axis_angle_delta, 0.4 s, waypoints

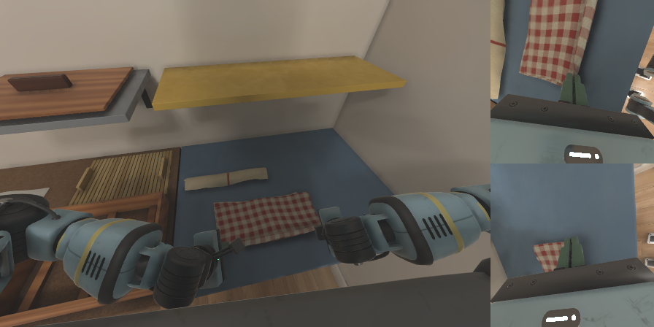R 370 -279 31, 45 -29 -84, -89 -10 -44, 2. L 341 34 29, 45 -30 -84, -89 -9 -44, 2. Base. Head -6 47. Camera 175 -8 550, 68 -7 -73, -10 -100 0

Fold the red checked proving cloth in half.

right position: -0.7 0.6 -0.1; rotation: -0.34 0.94 0.00 1.1; gripper: 0.0
left position: -0.7 0.7 -0.1; rotation: -0.14 0.99 -0.01 1.0; gripper: 0.0
base: 0.0 0.0 0.0
